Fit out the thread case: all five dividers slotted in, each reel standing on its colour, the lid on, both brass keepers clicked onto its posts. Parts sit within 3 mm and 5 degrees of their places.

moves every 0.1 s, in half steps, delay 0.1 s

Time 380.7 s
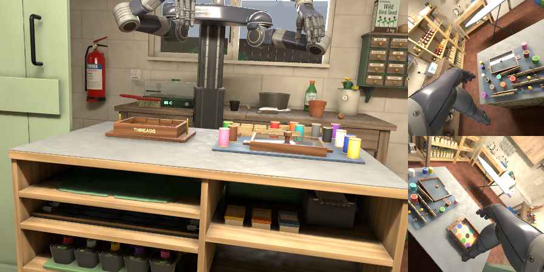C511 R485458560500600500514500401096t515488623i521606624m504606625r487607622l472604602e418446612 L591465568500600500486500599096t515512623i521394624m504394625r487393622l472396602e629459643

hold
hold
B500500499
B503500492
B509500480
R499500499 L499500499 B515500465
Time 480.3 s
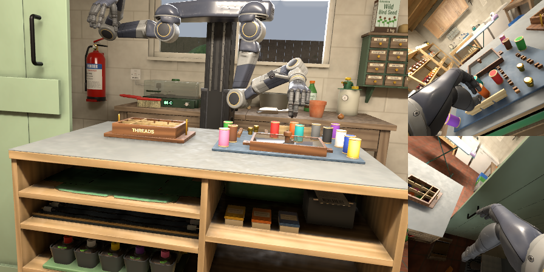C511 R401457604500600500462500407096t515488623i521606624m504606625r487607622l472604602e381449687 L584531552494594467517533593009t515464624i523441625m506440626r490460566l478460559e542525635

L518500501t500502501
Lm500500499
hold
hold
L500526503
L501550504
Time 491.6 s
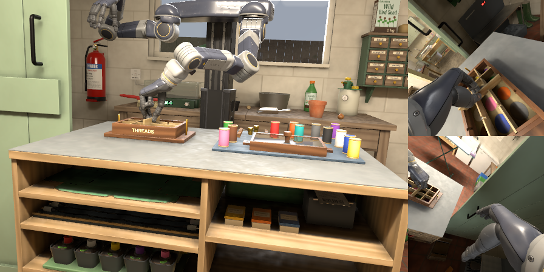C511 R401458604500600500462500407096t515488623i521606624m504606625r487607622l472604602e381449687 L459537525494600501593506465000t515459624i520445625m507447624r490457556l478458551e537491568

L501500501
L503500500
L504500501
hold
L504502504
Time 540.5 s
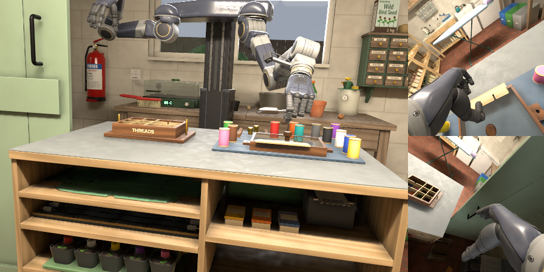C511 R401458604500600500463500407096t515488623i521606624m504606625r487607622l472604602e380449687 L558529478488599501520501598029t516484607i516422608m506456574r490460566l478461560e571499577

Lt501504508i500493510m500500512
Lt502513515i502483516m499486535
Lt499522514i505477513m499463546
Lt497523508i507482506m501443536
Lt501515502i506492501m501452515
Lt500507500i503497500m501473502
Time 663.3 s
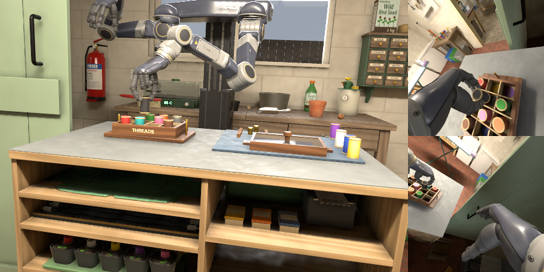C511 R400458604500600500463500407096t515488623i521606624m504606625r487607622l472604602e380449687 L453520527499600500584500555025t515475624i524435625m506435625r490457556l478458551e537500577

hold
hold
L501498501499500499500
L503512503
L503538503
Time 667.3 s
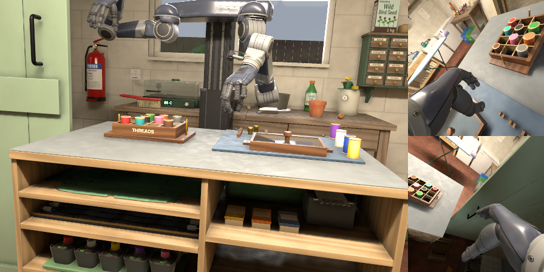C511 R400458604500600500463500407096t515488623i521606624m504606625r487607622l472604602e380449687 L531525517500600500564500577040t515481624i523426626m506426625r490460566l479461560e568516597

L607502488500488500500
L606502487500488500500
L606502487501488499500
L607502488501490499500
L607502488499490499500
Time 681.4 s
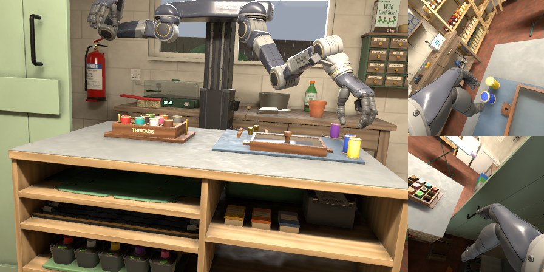C511 R401458603500600500463500407096t515488623i521606624m504606625r487607622l472604602e380449687 L607527484501600500439500579040t515481624i524426626m507426625r490460566l479461559e579498580

hold
L499500501
L497500503
hold
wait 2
L500518503499500501500
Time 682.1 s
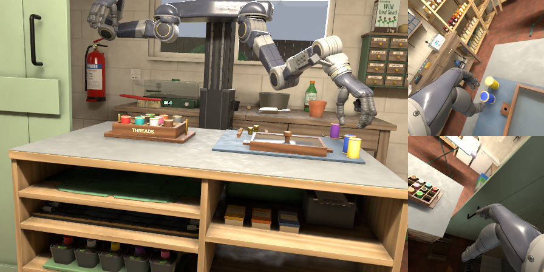C511 R401458604500600500463500407096t515488623i521606624m504606625r487607622l472604602e380449687 L606528484501600500439500579040t515481624i524426626m507426625r490460566l479461559e578498580

L499538501
L500546503
L500538500
L500522503
L500506503
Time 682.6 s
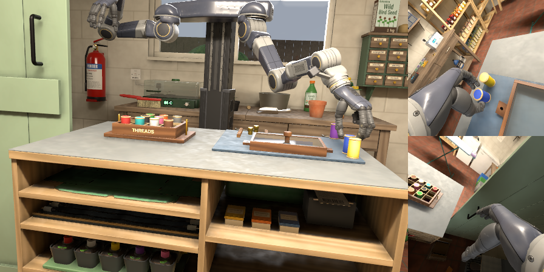C511 R401458603500600500463500407096t515488623i521606624m504606625r487607622l472604602e380449687 L606537484500600500439500579040t515481624i524426626m507426625r490460566l479461559e577501582

hold
Lt500496500i500505500m500504500
Lt500495500i500506500m500505500
Li500506500m500505500
Lt500496500i500506500m500505500
Lt500496500i500506500m500505500
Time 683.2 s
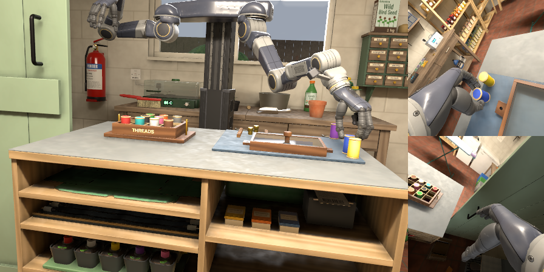C511 R401458603500600500463500407096t515488623i521606624m504606625r487607622l472604602e380449687 L606537484500600500439500579030t515476624i524432626m507431625r490460566l479461559e577501582

Lt500501500i500501500m500505500
Lt500498499i499502499m500501499
Lt500493499i499504499m499502499r500500499l500500499
Lt501487498i499506499m499503499r500500497l501500497
Lt501490498i500505499m500503499
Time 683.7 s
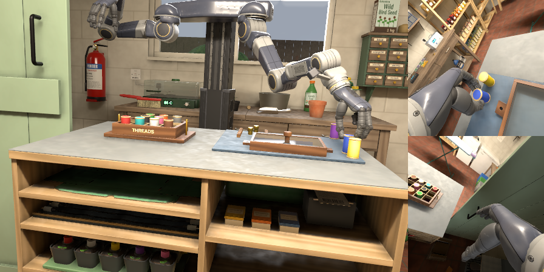C511 R401458603500600500463500407096t515488623i521606624m504606625r487607622l472604602e380449687 L606537484500600500439500579026t515475624i524435626m506434625r490460565l479461558e577501582

Li499506499m500504499r500500497l501499497
Li499506498r500500497l501499497
Lt501491498
Lt501490498r500500497l500500498
Ll500500498
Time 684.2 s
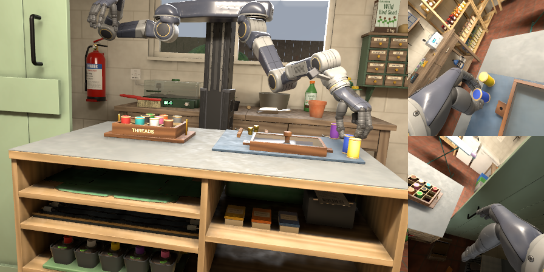C511 R401458603500600500463500407096t515488623i521606624m504606625r487607622l472604602e380449687 L606537484500600500439500579025t515475624i524435626m506434625r490460561l479460554e577501582

L500494503r500499497l500500498
L500466503t501489498l500499498
L500436503i499506499r500499498
L497410503m500505498r500499499
L489404506i499507498l500499499
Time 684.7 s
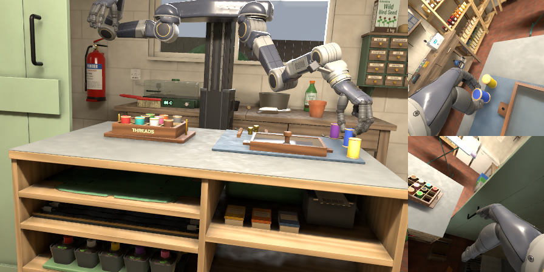C511 R401458603500600500463500407096t515488623i521606624m504606625r487607622l472604602e380449687 L606528485500600500439500579025t515475624i524435626m506434625r490459557l479459552e578498580

L456426513t501488497r499499499e499488490
L422460525501502501500r499499499
L404486532
L398498532r500499499
L398504532500502500500
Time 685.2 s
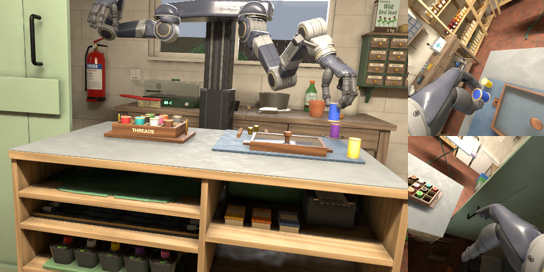C511 R401458603500600500463500407096t515488623i521606624m504606625r487607622l472604602e380449687 L589515490500600500439500579025t515475624i524435626m506434625r490458556l478458551e573501581

L398504532
L398504532501502501500
L398504532
L398506532e470512504
L401504532500502500500
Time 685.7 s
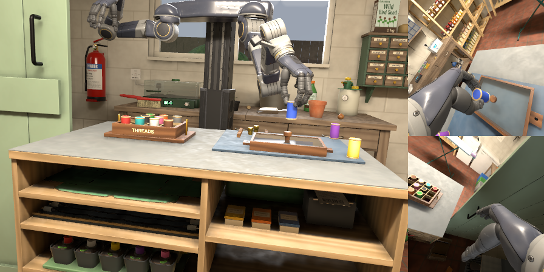C511 R401458604500600500463500407096t515488623i521606624m504606625r487607622l472604602e380449687 L561516498500600500440500580025t515475624i524435626m506434625r490457556l478458551e563507583

L401504532
L400504530501502501500
L400504530501502501500
L401504532500502500500
L400504533500502500500
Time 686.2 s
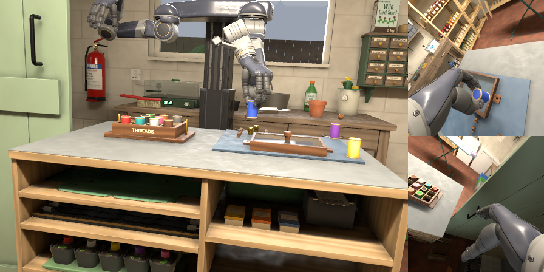C511 R400458604500600500463500407096t515488623i521606624m504606625r487607622l472604602e380449687 L533518506500600500442500581025t515475624i524435626m506434625r490457556l478458551e553508583

L400504530500502500500e460492489
L400504530e459488488
L401502532501502501500
L401502532
L401504532500502500500
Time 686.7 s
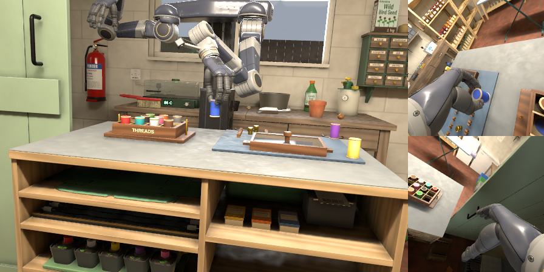C511 R400458604500600500463500407096t515488623i521606624m504606625r487607622l472604602e380449687 L505519514500600500443500582025t515475624i524435626m506434625r490457556l478458551e540505581

L400504530500504500500
L404502529
L421502526
L441502520
L469500512
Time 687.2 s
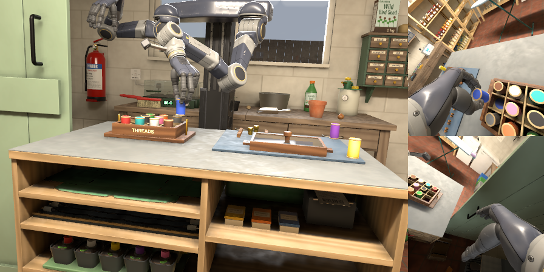C511 R400458604500600500463500407096t515488623i521606624m504606625r487607622l472604602e380449687 L479520521501600500444500583025t515475624i524435626m506434625r490457556l478458551e525500581

hold
hold
hold
hold
hold
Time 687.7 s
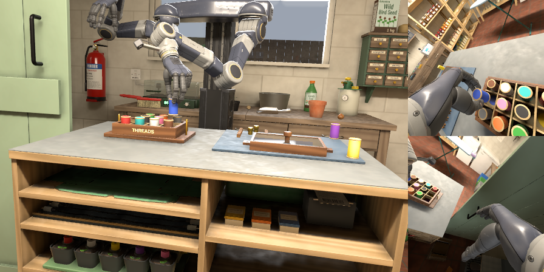C511 R400458604500600500463500407096t515488623i521606624m504606625r487607622l472604602e380449687 L477520522500600500444500583025t515475624i524435626m506434625r490457556l478458551e524500581

hold
L504500501
hold
L506498500
hold
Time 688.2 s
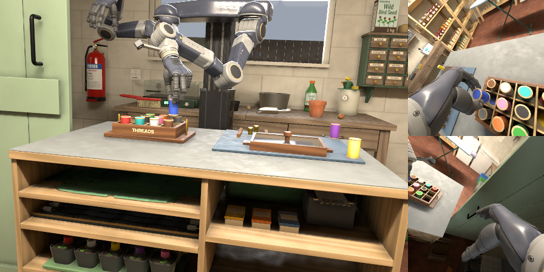C511 R400458604500600500463500407096t515488623i521606624m504606625r487607622l472604602e380449687 L477520522500600500444500583025t515475624i524435626m506434625r490457556l478458551e525500581

hold
L501524501499502501500
L501552504
L503562503e513518513
L501556501
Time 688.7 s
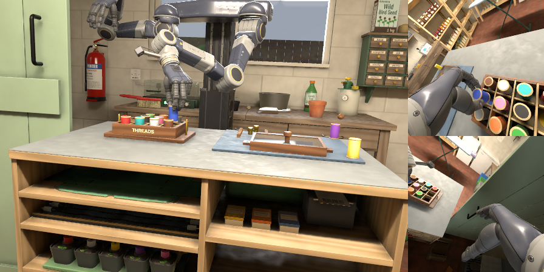C511 R400458604500600500463500407096t515488623i521606624m504606625r487607622l472604602e380449687 L477529522500600500445500584025t515475624i524435626m506434625r490457556l478458551e527503583

L503540500
L503524503
L503510503
hold
hold
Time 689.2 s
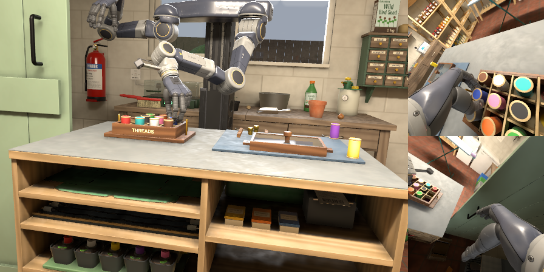C511 R400458604500600500463500407096t515488623i521606624m504606625r487607622l472604602e380449687 L477536522500600500445500584025t515475624i524435626m506434625r490457556l478458551e528505585

hold
Lt500494499i500503499m500502499
Lt500499500i500501500m500501500
Lt500502500i500499500m500499500
Lt500503500i500497500m500497500
Lt500503500i500496500m500496500
Lt500505500i500492500m500494500r500501502l500501501
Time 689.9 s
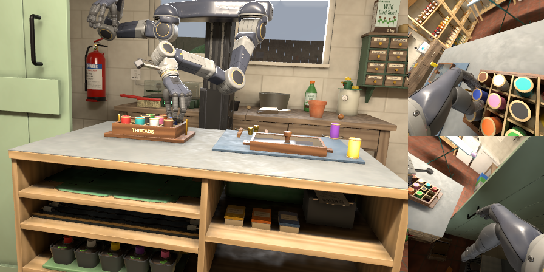C511 R400458604500600500463500407096t515488623i521606624m504606625r487607622l472604602e380449687 L477536522500600500445500584030t515477625i524433626m506432625r490457556l478458551e528505585

Lt500503500r500503503l501502505
Lr500502506l500501504
Lr500501504l501502504
Ll500501504
L503480500r500500502l501501504
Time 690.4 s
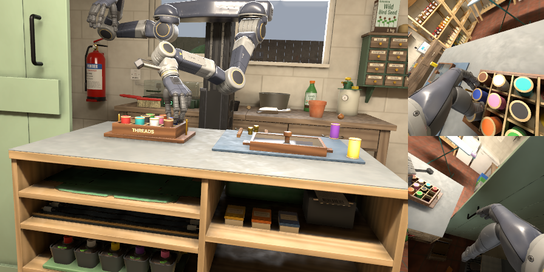C511 R400458604500600500463500407096t515488623i521606624m504606625r487607622l472604602e380449687 L477536522500600500445500584040t515481625i524426626m506426625r490460561l478461556e528505585

L506450500t500499500i500501500r500500502l500499503
L525436491t501500500i499500500m500499500r500500502l501500502
L559446480500504500500r500500502
L587468468500506500500r500500502
L600488464500506500500r500500502
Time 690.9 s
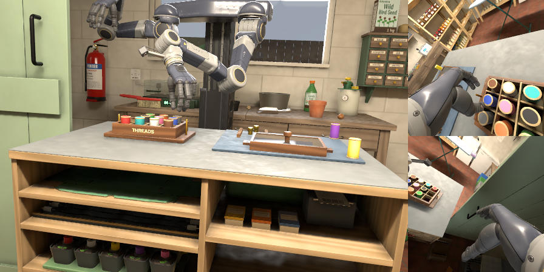C511 R400458604500600500463500407096t515488623i521606624m504606625r487607622l472604602e380449687 L485524519500600499447500585040t515481625i523426626m506426625r490460564l479461560e533505582

L603500461500506500500e562516500
L603504461500506500500
L603504461500506500500
L603504461500506500500
L603502461500506500500
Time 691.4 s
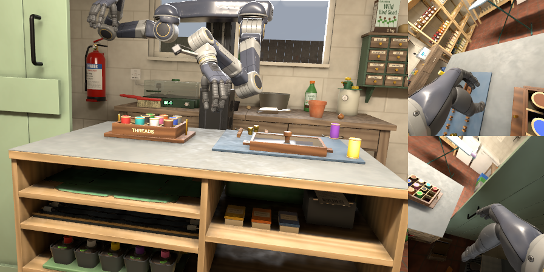C511 R400458604500600500463500407096t515488623i521606624m504606625r487607622l472604602e380449687 L513524508499600500452500588040t515481625i523426626m506426625r490460566l479461560e549509584

L603502461500506500500
L603502461500506500500
L602504463500506500500e544498501
L602504463497506500500e544494498
L603502461497506500500
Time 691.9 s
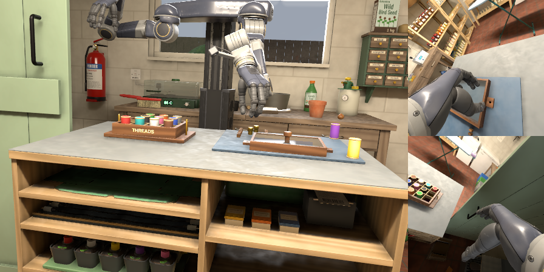C511 R400458604500600500463500407096t515488623i521606624m504606625r487607622l472604602e380449687 L543525496499600500458500591040t515481625i523426626m506426625r490460566l479461560e561509585

L603502461500506500500
L602502463500504500500
L602502463500504500500
L602502463499506499500
L602502463497506500500
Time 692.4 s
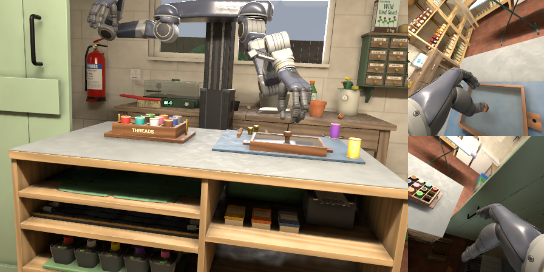C511 R401458604500600500463500407096t515488623i521606624m504606625r487607622l472604602e380449687 L568526486499600501462499593040t515481625i523426626m506426625r490460566l479461560e570504582

L602502463499506501500
L602502463500506500500
L602502463499506499500
L592502467499506499500
L575502473
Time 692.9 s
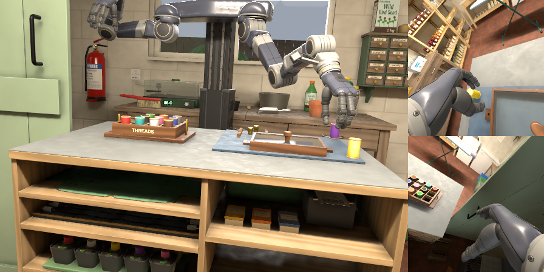C511 R401458603500600500463500407096t515488623i521606624m504606625r487607622l472604602e380449687 L596527475499600501468499595040t515481625i523426626m506426625r490460566l479461560e578492575

L548500483497502500500
L520498494
hold
hold
hold
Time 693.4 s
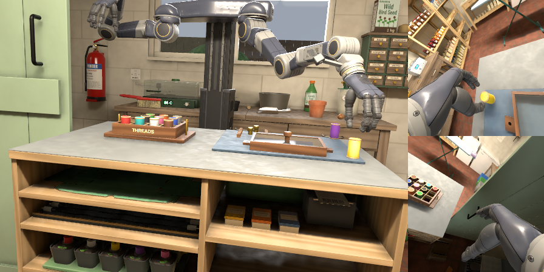C511 R401458603500600500463500407096t515488623i521606624m504606625r487607622l472604602e380449687 L605528472499600500469500595040t515481625i523426626m506426625r490460566l479461560e580487572

hold
hold
hold
L497498503
hold
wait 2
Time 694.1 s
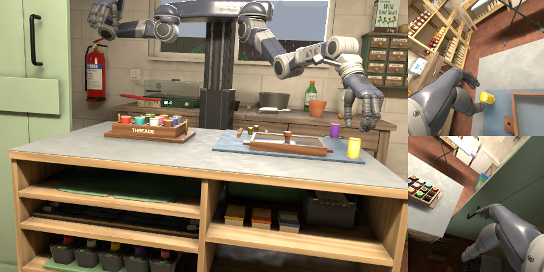C511 R401458603500600500463500407096t515488623i521606624m504606625r487607622l472604602e380449687 L604528472499600500469500595040t515481625i523426626m506426625r490460566l479461560e580487573

L501520504
L501538504501500499500
L500544503
L501536501
L500522503
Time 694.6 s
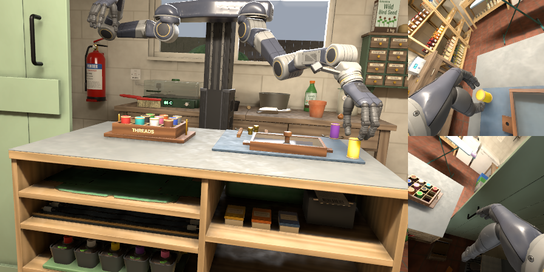C511 R401458603500600500463500407096t515488623i521606624m504606625r487607622l472604602e380449687 L604535472500600501469499595040t515481625i523426626m506426625r490460566l479461560e579489573

hold
hold
L500498503t500495500i501505500m500504500
Li501506500m500505500
Lt500495500i500506500m500505500
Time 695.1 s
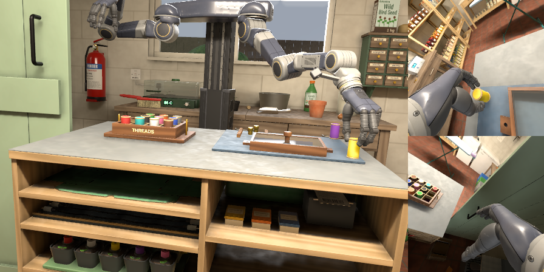C511 R401458604500600500463500407096t515488623i521606624m504606625r487607622l472604602e380449687 L604537472500600500469500595033t516477625i524430626m506429625r490460566l479461560e579489573

Lt499495500i500506500m500505500
Lt499496500i500506500m500505500
Lt499500500i500501500m500505500
Lt501497499i499503499m500501499
Lt501491498i499504499m500502499r500500499l500499499
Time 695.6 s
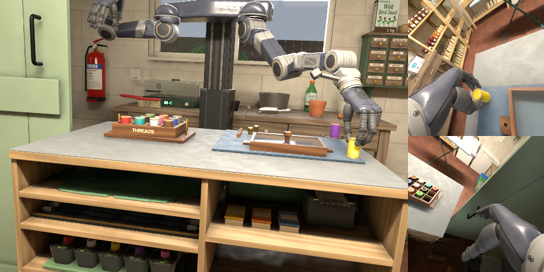C511 R401458603500600500463500407096t515488623i521606624m504606625r487607622l472604602e380449687 L604537472500600500469500595027t515476625i524434626m506434626r490460566l479461560e579489573

Lt502487497i499506498m500503498r500500497l500500497
Ll501500497
Lm500505498r500500497l501500497
Li499507499r500500497l501499497
hold
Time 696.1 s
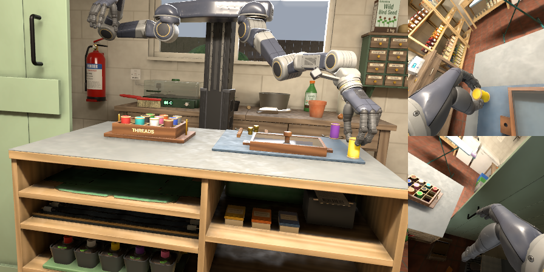C511 R401458603500600500463500407096t515488623i521606624m504606625r487607622l472604602e380449687 L604537472500600500469500595025t515474624i524434626m506434625r490460562l479461556e579489573

Lt501488497i499507498r500500497l500500498
Ll500500498
L500494503r500499497l500500498
L500466503l500499498
L500434503e513486499
